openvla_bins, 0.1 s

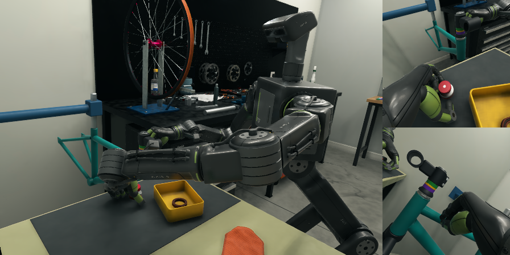R -181 90 1051, -65 74 -18, -55 -62 -56, 0, tips 14 41 124, 21 51 126, 4 50 125, -12 51 122, -28 53 109. L -160 199 752, 28 79 54, 61 29 -74, 30, tips 16 -16 107, 16 -78 108, 6 -44 75, -10 -40 66, -22 -39 60. Base. Camera 414, 6 -96 -28

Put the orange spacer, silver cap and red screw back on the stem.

128 128 128 128 128 128 0 128 128 128 128 128 128 128 128 128 128 128 128 128 128 128 128 128 128 128 128 128 79 128 128 128 128 128 128 128 128 128 128 128 128 128 128 128 128 128 128
